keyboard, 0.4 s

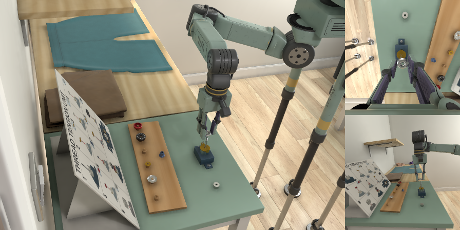R 176 764 879, -1 100 0, -94 -1 -34, 27. Camera 885, 6 63 77, 100 -9 0

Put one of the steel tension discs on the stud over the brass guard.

> d3 f7 x6
